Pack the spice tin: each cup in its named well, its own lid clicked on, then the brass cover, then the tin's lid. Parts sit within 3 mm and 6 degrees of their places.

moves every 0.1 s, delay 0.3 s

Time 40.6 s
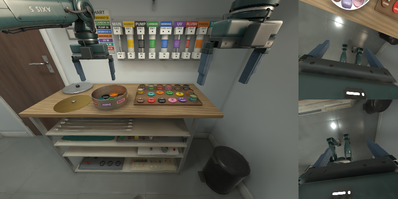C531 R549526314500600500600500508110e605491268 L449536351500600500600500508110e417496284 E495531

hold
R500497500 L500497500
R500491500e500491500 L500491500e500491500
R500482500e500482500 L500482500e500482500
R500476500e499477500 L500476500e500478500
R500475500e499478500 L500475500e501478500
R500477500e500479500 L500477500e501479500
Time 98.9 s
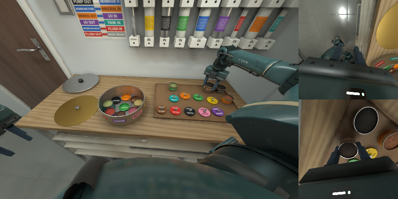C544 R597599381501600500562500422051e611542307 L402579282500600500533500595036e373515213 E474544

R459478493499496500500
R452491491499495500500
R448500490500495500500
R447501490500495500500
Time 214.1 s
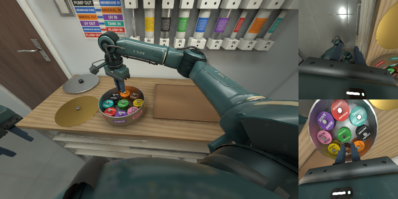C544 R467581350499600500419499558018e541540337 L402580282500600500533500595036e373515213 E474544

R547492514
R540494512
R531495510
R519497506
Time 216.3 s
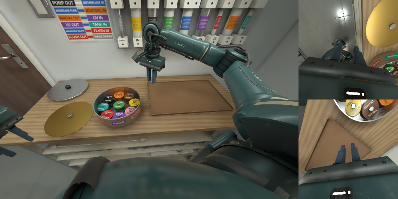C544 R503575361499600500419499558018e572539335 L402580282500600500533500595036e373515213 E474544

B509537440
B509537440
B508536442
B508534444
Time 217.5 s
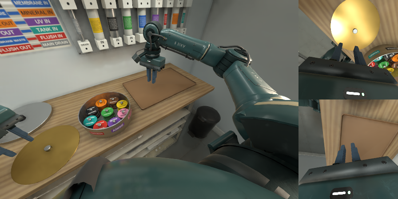C544 R503575361499600500419499558018e572539335 L402580282500600500533500595036e373515213 E474544

hold
hold
hold
hold
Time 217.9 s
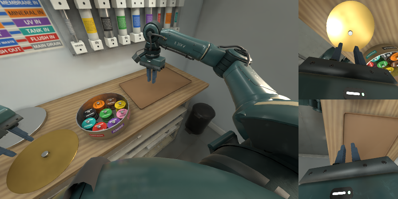C544 R503575361499600500419500558018e572539335 L402580282500600500533500595036e373515213 E474544

L499507501
L497516502e497510503
L494529503e495517504
L492538504
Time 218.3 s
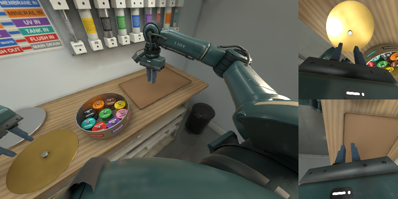C544 R503575361499600500419500558018e572539335 L402580282500600500533500595036e373515213 E474544

L492538504
L494531504
L496520503e498513505
L498510501e498511501
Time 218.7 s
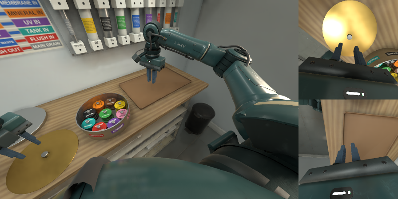C544 R503575361499600500419500558018e572539335 L400592283500600500532500595036e371521215 E474544

L499504500
hold
hold
L501504500e500504499
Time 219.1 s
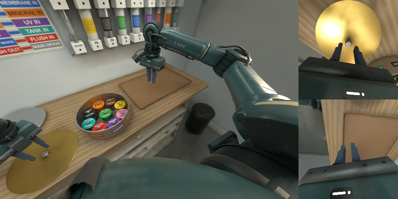C544 R503575361499600500419500558018e572539335 L398601284500600500533500595036e370526217 E474544

L501509500e500506501
L501514500
L500515500
L500512500
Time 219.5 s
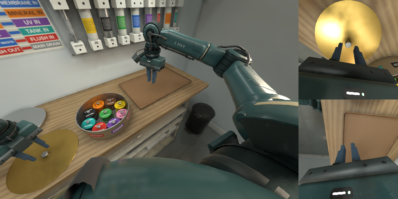C544 R503575361499600500419500558018e571539335 L398601284500600500533500595036e370526217 E474544

L500506500
hold
L500501500
L500500500500500500476
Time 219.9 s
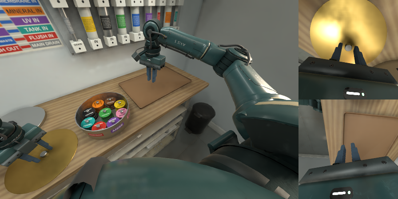C544 R503574361499600500419500558018e571539335 L398606284500600500533500595036e370528218 E474544

L500500500
hold
hold
hold
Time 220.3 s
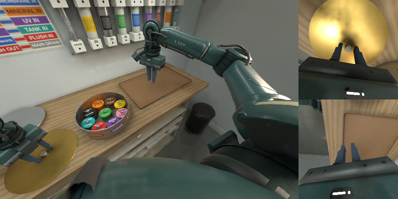C544 R503574361499600500419500558018e571539335 L398607284500600500533500595033e370528218 E474544

hold
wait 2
L500492500
L500482500
L501467501
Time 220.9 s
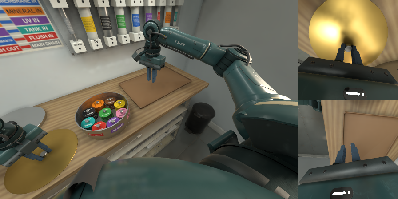C544 R503574361499600500419500558018e571539335 L398607284500600500533500595021e370528218 E474544

L503455503
L511453511
L520461521e508478524
L529476531e512478538
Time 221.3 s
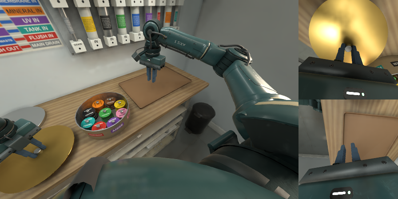C544 R503574361499600500419500558018e571539335 L399597284500600500533500595021e370526217 E474544

L535490536e515483546
L538499538
L538502539
L538502539
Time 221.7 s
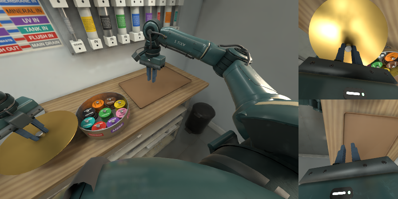C544 R503574361499600500419500558018e571538335 L408583294500600500533500595021e373517225 E474544

L538502539
L538502538e531498543
L537502537
L532501533
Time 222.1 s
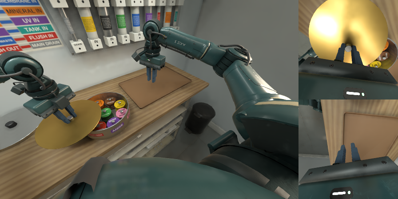C544 R503574361499600500419500558018e571539335 L425583311500600499533501595021e383515247 E474544

L526501527
L517501518
L508500509
L502499503
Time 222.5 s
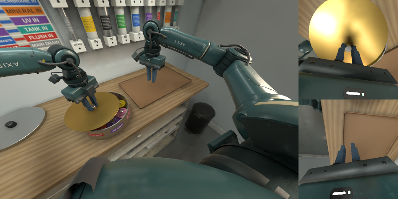C544 R503574361499600500419500558018e571539335 L440584326500600499533500595021e396515264 E474544

hold
hold
hold
hold
hold
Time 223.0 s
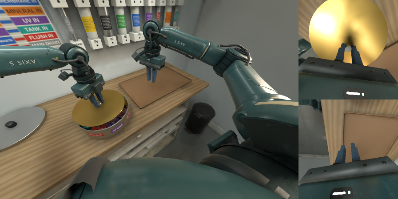C544 R503574361499600500419500558018e571539335 L444584330501600500533500595021e401516269 E474544

hold
L505501497
L510502495
L509506495
L505510497
L502514499
L501514500
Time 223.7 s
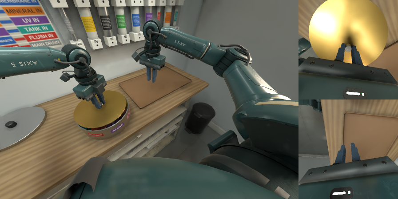C544 R503574361499600500419500558018e571539335 L446585328500600500533500595021e401516269 E474544

L500511500
L499507500
hold
L500501500500500500511
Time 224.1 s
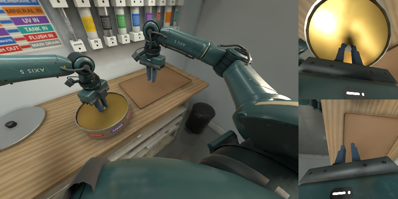C544 R503574361499600500419500558018e571539335 L447591328501600500533500595021e401518270 E474544

hold
hold
hold
hold
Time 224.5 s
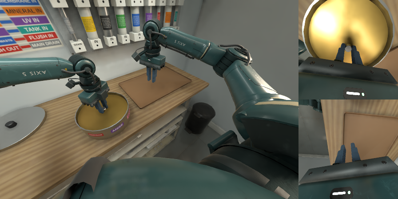C544 R503574361499600500419500558018e571539335 L447592328501600500533500595025e401519270 E474544

hold
L500492500
L498484499
L486478498
L472477496500499500512e487487484
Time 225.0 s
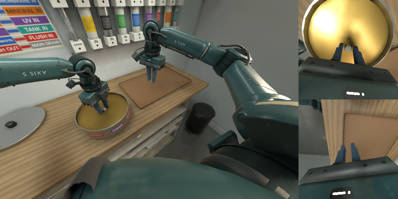C544 R503574361499600500419500558018e571539335 L447592328500600500533500595032e401519270 E474544

L459485494500498500500
L452495493500498500500
L448501493
L447501493500498500500
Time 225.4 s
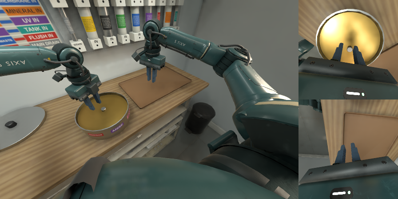C544 R503574361499600500419500558018e571538335 L439583327500600500532500595036e398515266 E474544

L447501493
L448503493500498501500e484503479
L448505492
L448506493500498500500
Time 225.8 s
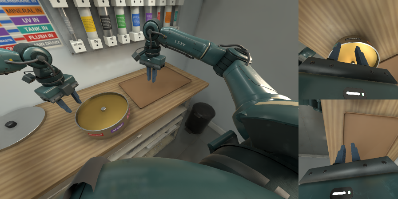C544 R503574361499600500419499558018e571538335 L416583324501600500529499596044e388517256 E474544

L448509493499498500500
L448510493500498501500
L449510493500498501500
L449510492500498500500
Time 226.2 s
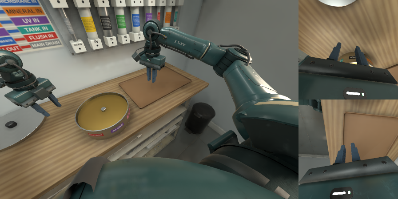C544 R503574361499600500419499558018e571539335 L394585321501600500526500596044e381520248 E474544

L449510493500498500500
L449510493500498500500e499507500
L450510493500498501500
L451509494
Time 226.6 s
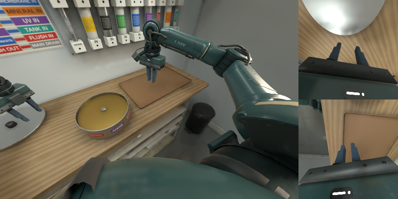C544 R503574361499600500419500558018e571539335 L371590318501600500524500597044e378525243 E474544

L457508494500499500500
L465506496500498500500
L479504498
L489502499
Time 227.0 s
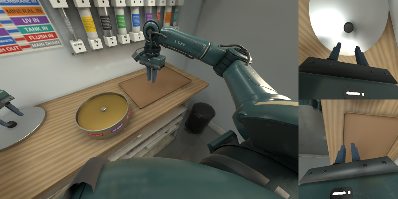C544 R503574361499600500419499558018e571539335 L350594315500600500521500598044e378529245 E474544

hold
L499500500
hold
hold
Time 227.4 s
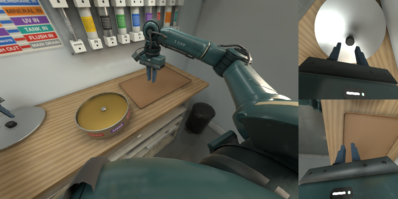C544 R503574361499600500419500558018e571539335 L341595314501600500520500598044e380533250 E474544

L496505502
L493511504
L495518504
L498521502
L499516501
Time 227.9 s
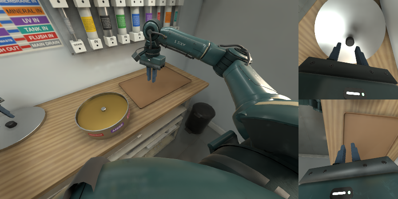C544 R503574361499600500419499558018e571539335 L341596314500600500520500598044e380534251 E474544

L499509500
hold
hold
hold
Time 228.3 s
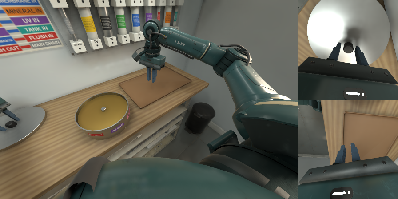C544 R503574361499600500419500558018e571539335 L339603315500600500520500598044e383539255 E474544

L500500500500500500476
hold
hold
hold
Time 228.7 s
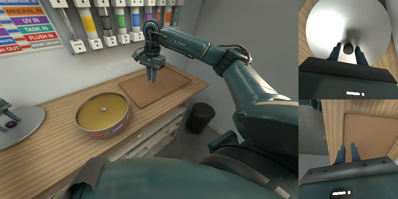C544 R503574361499600500419500558018e571539335 L339604315500600500520500598044e383540255 E474544

hold
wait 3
L500492500
L501482500
L502467501
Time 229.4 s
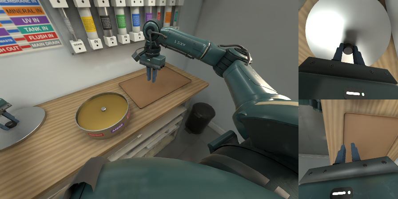C544 R503574361499600500419500558018e571539335 L339604315500600500520500598029e383540255 E474544

L505456501
L516454502
L528460503
L540473505
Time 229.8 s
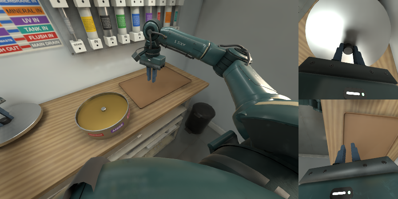C544 R503574361499600500419500558018e571539335 L340594315500600500520500598029e382536254 E474544

L548487506e496482483
L552496506
L553499506
L553501507
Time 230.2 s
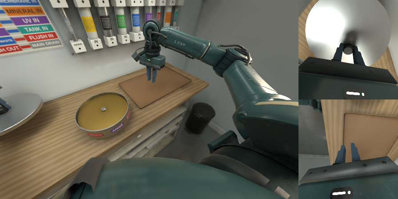C544 R503574361499600500419500558018e571539335 L353580317500600500520500598029e379525247 E474544

L553501507
L553501507
L553501507e508491510
L553501507
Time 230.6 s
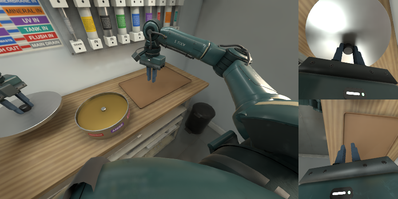C544 R503574361499600500419500558018e571539335 L376580319500600500520500598029e379520244 E474544

L553500507
L553500507
L552500507
L553501507
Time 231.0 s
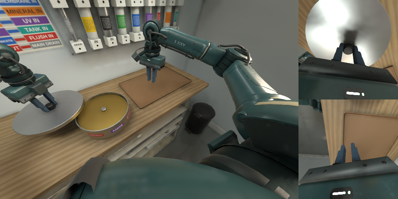C544 R503574361499600500419500558018e571539335 L399581322500600500520500598029e382517248 E474544

L553501506e520493521
L553501506e523493522
L551500507e524495522
L544500506e522497519
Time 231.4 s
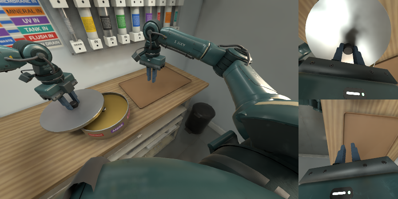C544 R503574361499600500419500558018e571539335 L422581325500600500520500598029e389516257 E474544

L535500504
L522500503
L511500502
L504499501
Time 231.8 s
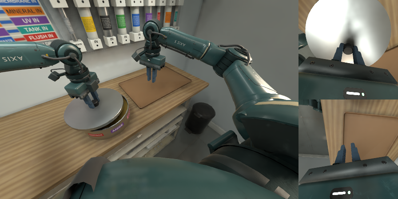C544 R503574361499600500419500558018e571539335 L442582327500600500520500598029e399513266 E474544

L501499500
hold
hold
hold
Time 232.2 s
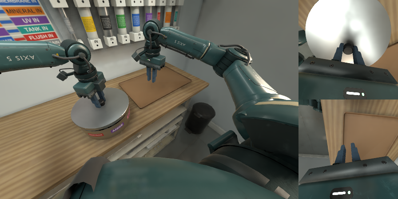C544 R503574361499600500419500558018e571539335 L447582328500600500520500598029e402513269 E474544

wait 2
L499504499
L498508499
L499512500
L500513500
L500515500
L500515500
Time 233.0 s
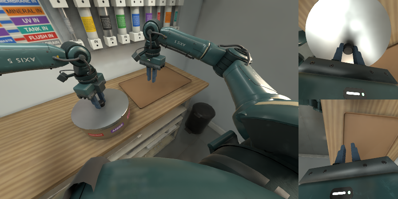C544 R503574361499600500419500558018e571539335 L447583328500600500520500598029e402514269 E474544

L500514499
L500516499
hold
hold
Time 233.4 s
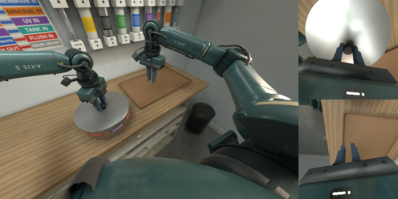C544 R503574361499600500419499558018e571539335 L447588328500600500520500598029e402517270 E474544

L500519499
L500522499
L500524499
L500524499
hold
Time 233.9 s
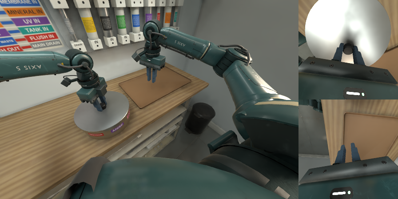C544 R503574361499600500419499558018e571539335 L447588329500600501520499598029e401517270 E474544

hold
L500519499
L500514499
L500507499
L500500499
L500497499
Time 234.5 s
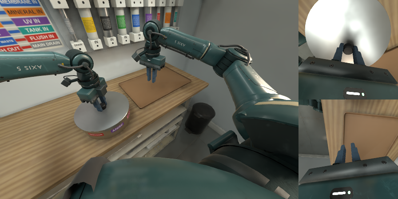C544 R503574361499600500419499558018e571539335 L447588329500600501520499598029e401517270 E474544

L500496499
L500495500
hold
hold
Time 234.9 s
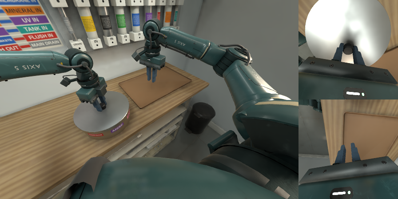C544 R503574361499600500419500558018e571538335 L447588328500600500520500598029e401516269 E474544

L500497499
L500498499500500500515
L500499499
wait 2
L500500500
L500494500
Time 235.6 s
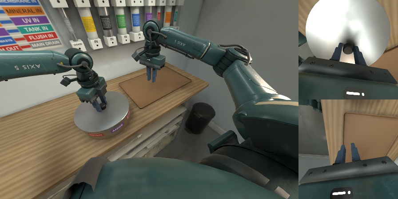C544 R503574361499600500419500558018e571539335 L447587328500600501520499598040e401516269 E474544

L500485500
L499472497e501483493
L498462492
L496460481
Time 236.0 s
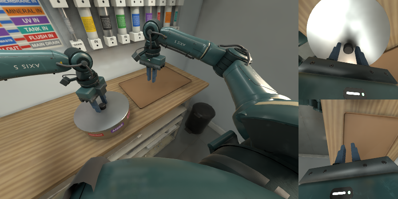C544 R503574361499600500419500558018e571539335 L447586328500600500520500598044e402516269 E474544

L494465471500500500526
L493473470
L495482474
L496490483499500500500
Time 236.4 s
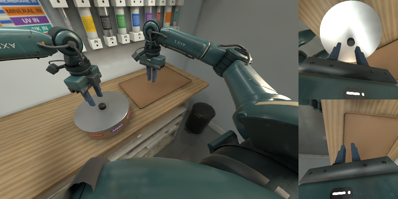C544 R503574361499600500419500558018e571538335 L446572324500600500520500598044e400508264 E474544

L498495492
hold
L500500499
hold
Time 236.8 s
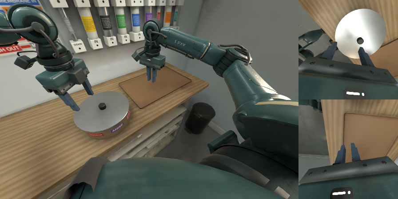C544 R503574361499600500419500558018e571539335 L443563313500600501520499598070e394503255 E474544

hold
hold
hold
hold
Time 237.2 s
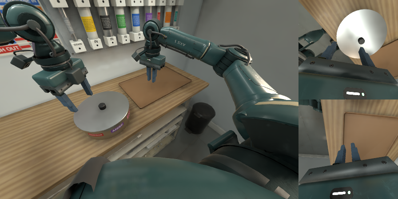C544 R503574361499600500419500558018e571538335 L443562312500600500520500598070e394503255 E474544

hold
hold
hold
hold
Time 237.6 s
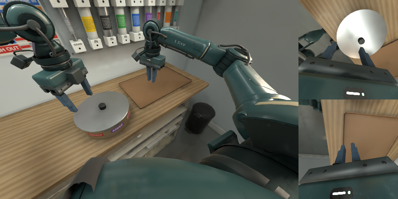C544 R503574361499600500419500558018e571538335 L443562312500600500520500598070e394503255 E474544

done
